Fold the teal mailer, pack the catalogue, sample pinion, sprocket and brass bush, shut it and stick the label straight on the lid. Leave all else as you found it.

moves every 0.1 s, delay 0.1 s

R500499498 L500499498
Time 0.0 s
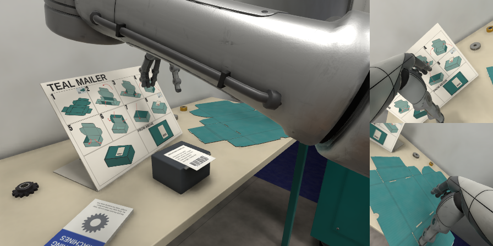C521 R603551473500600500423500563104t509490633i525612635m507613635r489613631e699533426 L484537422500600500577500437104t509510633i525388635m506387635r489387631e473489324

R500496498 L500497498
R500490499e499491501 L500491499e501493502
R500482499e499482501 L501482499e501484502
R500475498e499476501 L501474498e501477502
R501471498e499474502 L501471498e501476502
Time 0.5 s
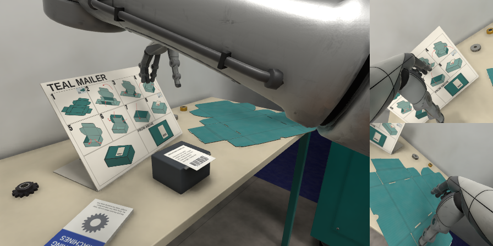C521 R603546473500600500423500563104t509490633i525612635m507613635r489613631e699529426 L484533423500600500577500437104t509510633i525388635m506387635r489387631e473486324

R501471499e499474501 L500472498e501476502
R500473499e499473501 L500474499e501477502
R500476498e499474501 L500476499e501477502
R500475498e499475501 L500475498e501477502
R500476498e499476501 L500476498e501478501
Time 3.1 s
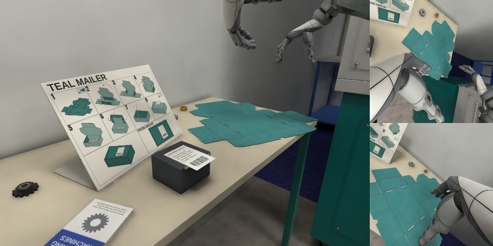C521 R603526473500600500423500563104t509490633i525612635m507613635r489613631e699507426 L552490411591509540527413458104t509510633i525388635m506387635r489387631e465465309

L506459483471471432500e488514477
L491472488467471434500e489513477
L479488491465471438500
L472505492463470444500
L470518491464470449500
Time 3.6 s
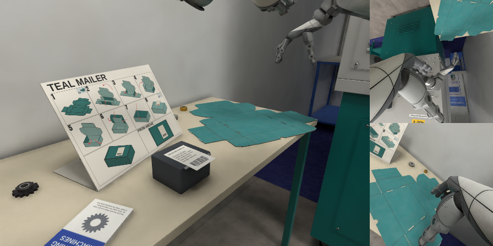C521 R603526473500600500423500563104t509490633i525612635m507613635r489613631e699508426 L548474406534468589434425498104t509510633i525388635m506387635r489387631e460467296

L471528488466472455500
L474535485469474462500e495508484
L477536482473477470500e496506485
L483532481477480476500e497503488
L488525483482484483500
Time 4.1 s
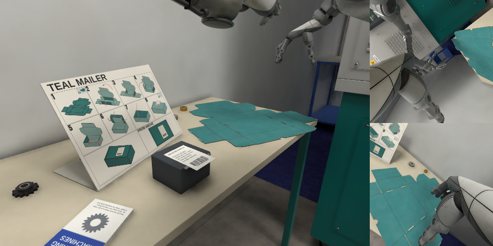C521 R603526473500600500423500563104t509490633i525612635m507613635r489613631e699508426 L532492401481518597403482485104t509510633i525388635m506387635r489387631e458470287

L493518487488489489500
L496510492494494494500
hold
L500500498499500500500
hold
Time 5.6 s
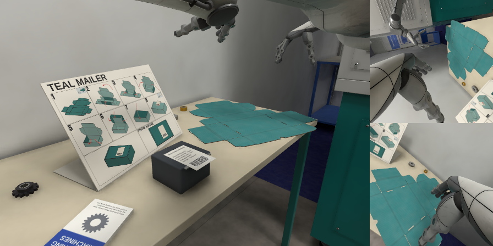C521 R603526473500600500423500563104t509490633i525612635m507613635r489613631e699508426 L507503406457551574413499450104t509510633i525388635m506387635r489387631e455480286

L451535497479486485500e497545504
L459540487476490482500e500548503
L470542478475495479500e502549502
L482540471476501477500e504548499
L492535466479507475500e506548498
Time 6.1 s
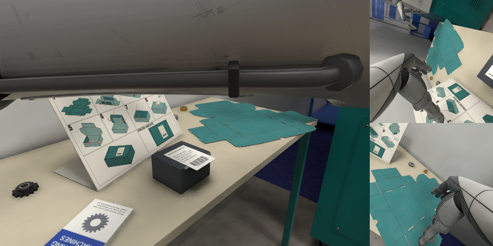C521 R603526473500600500423500563104t509490633i525612635m507613635r489613631e700507426 L487524400468586539423500436104t509510633i525388635m506387635r489387631e455503287

L501526464483511473500e508546496
L506519463487514473500e509542496
L507511464491515475500e509536495
L507504467495514477500e509530495
L505500472498513481500e508525496
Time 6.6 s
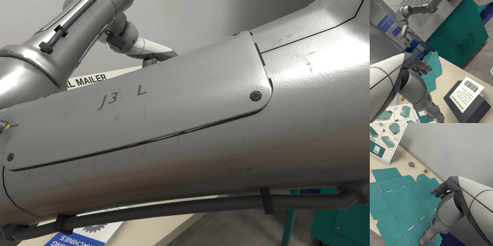C521 R603526473500600500423500563104t509490633i525612635m507613635r489613631e699508426 L490536381516597519415524453104t509510633i525388635m506387635r489387631e458525283

L504498478500510485500e507519498
L502498485500507490500
L501498492500504495500
hold
hold
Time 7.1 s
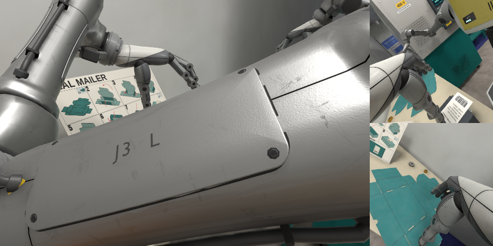C521 R603526473500600500423500563104t509490633i525612635m507613635r489613631e699508426 L492535373537591516416541464104t509510633i525388635m506387635r489387631e461534281

hold
hold
L500499498
L500499497
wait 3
R500497499 L501497498
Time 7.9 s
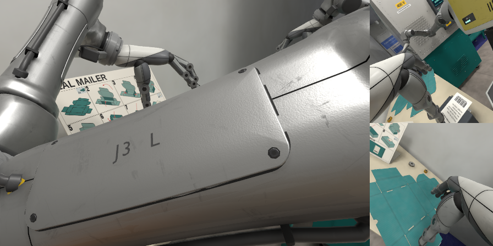C521 R603526473500600500423500563104t509490633i525612635m507613635r489613631e699508426 L492535373537592516416540464104t509510633i525388635m506387635r489387631e461534281

R500491498e499493501 L501492498e500494501
R500484498e499485501 L500484498e500486501
R500476498e499478502 L500477498e500479502
R501473498e498475502 L500473498e500476502
R500473498e499475502 L500474499e500476502
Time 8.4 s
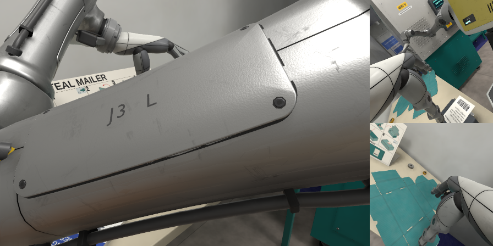C521 R603519473500600500423500563104t509490633i525612635m507613635r489613631e699503426 L492528373537592516416540464104t509510633i525388635m506387635r489387631e461529281

R500475499e499475501 L500475499e500477501
R500477499e499476501 L501478499e500479501
R500479498e499478501 L500479498e500480501
R500479498e499478501 L500479498e500480501
R500479498e499478501 L500479498e500480501
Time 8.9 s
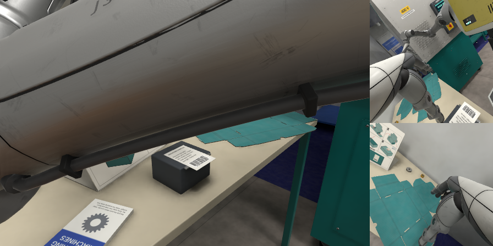C521 R603507473500600500423500563104t509490633i525612635m507613635r489613631e699491427 L492516373537592516416540464104t509510633i525388635m506387635r489387631e461517281

R501479498e499478501 L501480499e500480501
R501481498e500480500 L501482498e501482500
R500486499e500482500 L500487498e502485500
L500494498e502492500
R500498498
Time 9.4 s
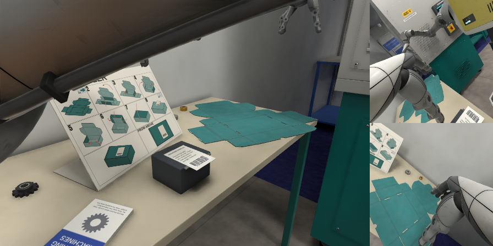C521 R603499473500600500423500563104t509490633i525612635m507613635r489613631e699481426 L492507373537592516416540464104t509510633i525388635m506387635r489387631e461507281

hold
hold
hold
Re498503502
R501498498e493518505
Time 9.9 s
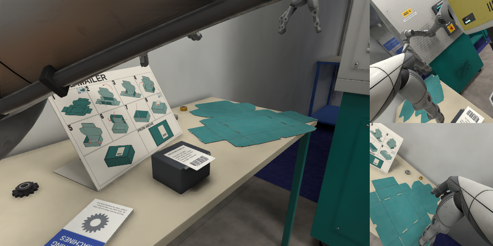C521 R603499473500600500423500563104t509490633i525612635m507613635r489613631e699481426 L492507373537592516416540464104t509510633i525388635m506387635r489387631e461507281

Re484531510
Re479537512
Re476539512
Re473538511
Re469538511
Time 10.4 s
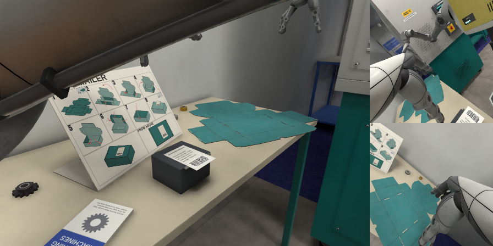C521 R603499473500600500423500564104t509490633i525612635m507613635r489613631e692496430 L492507373537592516416540464104t509510633i525388635m506387635r489387631e461507281

Re464536512
Re465533511
Re476519507
hold
hold
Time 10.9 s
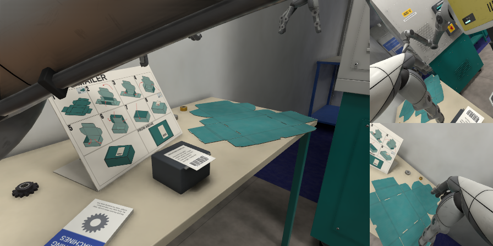C521 R603499473500600500423500563104t509490633i525612635m507613635r489613631e677513434 L492507373537592516416540464104t509510633i525388635m506387635r489387631e461507281

R501499498 L501499498
hold
R495502498500498500500e501498501
R476514492501492503500e512492496
R458528487502485505500e512495495
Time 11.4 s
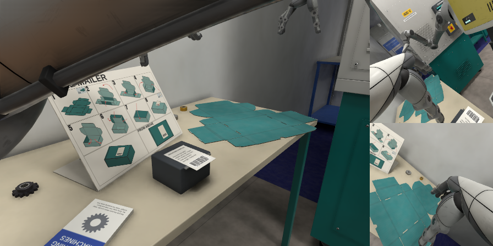C521 R601500473500600500421500562104t509490633i525612635m507613635r489613631e677513434 L492507373537592516416540464104t509510633i525388635m506387635r489387631e461507281

R449535483502482507500e497509497
R447537483501481508500e481524499
R446536484501481508500e473530500
R446537484502480508500e470530499
R446536483502481508500e469530498
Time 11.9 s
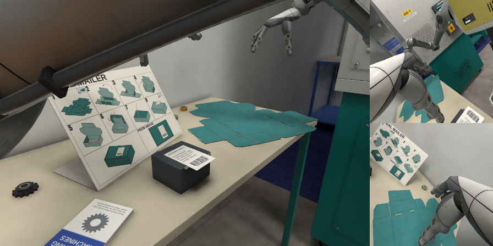C521 R575518466490599500406490534104t509490633i525612635m506613635r489613631e674518433 L492507373537592516416540464104t509510633i525388635m506387635r489387631e461507281

R446536483502481508500e465528498
R446536483502481508500e463527498
R446536484502481508500e461525498
R446536484501481508500e460523497
R446537484501481508500e458520497
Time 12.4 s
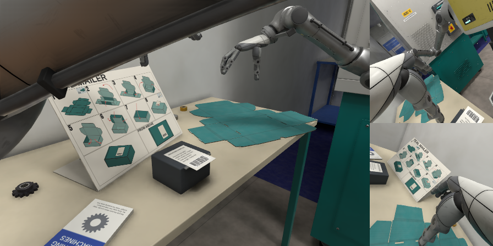C521 R547537458478598497402478500104t509490633i525612635m506613635r489613631e657531433 L492507373537592516416540464104t509510633i525388635m506387635r489387631e461507281

R446536484502481507500e456516498
R450533485502482507500
R469519490502489505500
R489506495
hold
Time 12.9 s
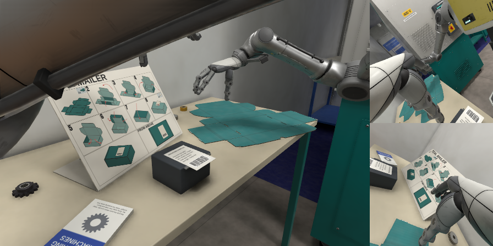C521 R525553452471595492408470474104t509490633i525612635m506613635r489613631e638538432 L492508373537592516416540464104t509510633i525388635m506387635r489387631e461507281

hold
hold
hold
hold
hold
